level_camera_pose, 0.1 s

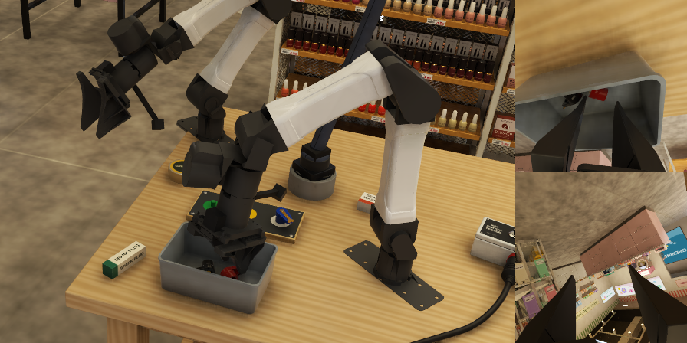R -281 734 1326, -63 48 -61, 57 -24 -78, 75. L 29 779 976, -18 97 -15, 69 2 -72, 40. Camera 828, 4 52 85, 100 -9 0
R430683581437548439557476422075 L507695494482597485569502428040

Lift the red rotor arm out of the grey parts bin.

L507698494479597487569505428040
